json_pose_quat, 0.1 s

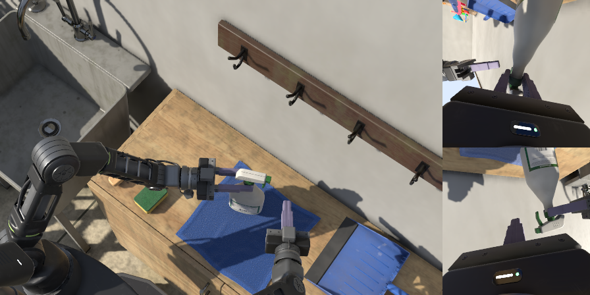R 590 -287 1078, 79 52 -34, -55 84 0, 0. L 590 -159 1066, 57 -82 0, 82 57 0, 32. Camera 56 -451 2614, 33 25 -91, 61 -79 1
{"right": {"position": [0.590, -0.287, 1.078], "rotation": [0.550, -0.233, 0.785, 0.165], "gripper": 0.000}, "left": {"position": [0.590, -0.159, 1.066], "rotation": [0.626, 0.329, 0.626, -0.327], "gripper": 0.032}}

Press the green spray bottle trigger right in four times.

{"right": {"position": [0.554, -0.321, 1.085], "rotation": [0.549, -0.236, 0.784, 0.168], "gripper": 0.040}, "left": {"position": [0.561, -0.186, 1.059], "rotation": [0.627, 0.329, 0.625, -0.330], "gripper": 0.000}}
